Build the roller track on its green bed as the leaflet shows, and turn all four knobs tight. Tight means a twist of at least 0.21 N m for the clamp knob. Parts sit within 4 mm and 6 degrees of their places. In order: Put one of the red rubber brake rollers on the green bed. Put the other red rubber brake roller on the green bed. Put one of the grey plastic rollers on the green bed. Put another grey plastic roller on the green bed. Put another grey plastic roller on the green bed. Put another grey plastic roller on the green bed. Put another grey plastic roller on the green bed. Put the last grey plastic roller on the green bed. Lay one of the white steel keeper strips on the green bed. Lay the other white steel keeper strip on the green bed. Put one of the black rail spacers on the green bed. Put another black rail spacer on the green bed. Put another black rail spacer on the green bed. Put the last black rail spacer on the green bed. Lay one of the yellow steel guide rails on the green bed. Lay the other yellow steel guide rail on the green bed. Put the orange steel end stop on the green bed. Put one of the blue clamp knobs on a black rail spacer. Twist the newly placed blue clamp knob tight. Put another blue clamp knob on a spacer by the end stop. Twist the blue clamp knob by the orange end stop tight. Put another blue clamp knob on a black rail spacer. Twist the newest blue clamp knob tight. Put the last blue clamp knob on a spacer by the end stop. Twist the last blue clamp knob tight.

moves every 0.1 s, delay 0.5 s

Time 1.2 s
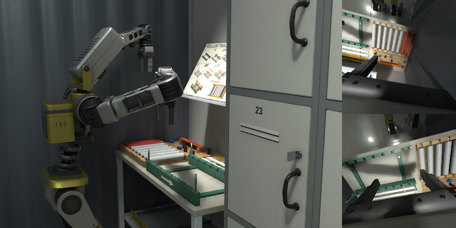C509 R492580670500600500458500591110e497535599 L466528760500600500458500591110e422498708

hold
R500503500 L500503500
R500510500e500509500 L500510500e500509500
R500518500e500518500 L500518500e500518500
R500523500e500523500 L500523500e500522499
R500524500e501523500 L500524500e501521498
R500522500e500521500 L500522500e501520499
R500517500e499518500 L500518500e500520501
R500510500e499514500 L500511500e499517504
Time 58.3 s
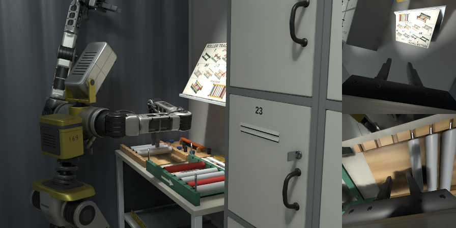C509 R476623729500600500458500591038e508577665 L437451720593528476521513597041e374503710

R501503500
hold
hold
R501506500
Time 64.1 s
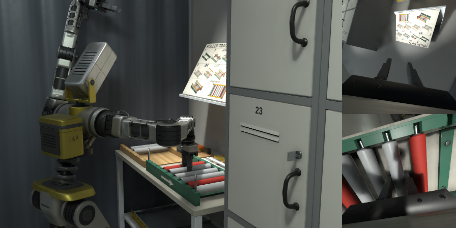C509 R515632644500600500457500590031e496573575 L437451720593528476521513597041e374503710

hold
hold
R500498500
R500489500
R500477501500500500496
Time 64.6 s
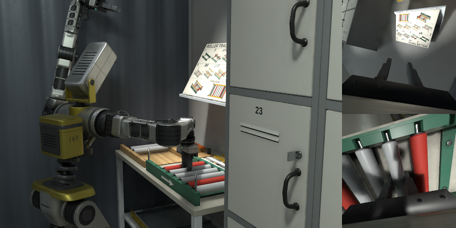C509 R515632644500600500457500590042e496573575 L437451720593528476521513597041e374503710

R498466505
R494461511
R488464524
R483472537
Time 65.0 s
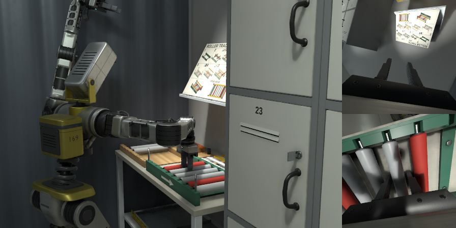C509 R515631644500600500457500590042e496573575 L437451720593528476521513597041e374503710

R479485546
R477496549e527499550
R476503549e523497552
R476506550
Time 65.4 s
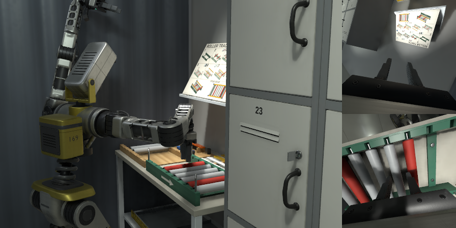C509 R514616648500600500458500591038e498573577 L437451720593528476521513597041e374503710

R476508550
R477508550
R477508550
R477508549
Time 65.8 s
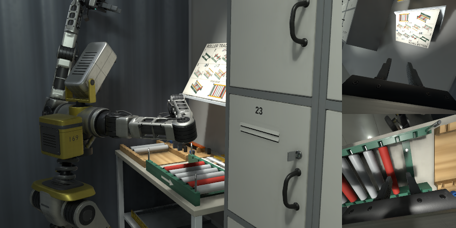C509 R503611670500600499457500590038e513573601 L437451720593528476521513597041e374503709

R477509549e495500554
R476509550e491499553
R477508550 Le499501503
R477508550
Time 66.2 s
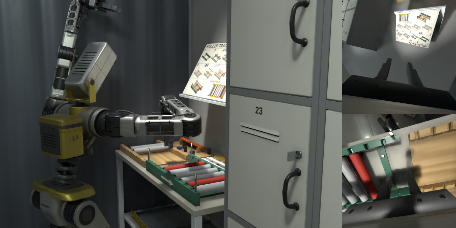C509 R493615693500600499458501591038e518574627 L437451720593528476521513597041e374503710

R477508550
R477509549
R478509549
R479508547
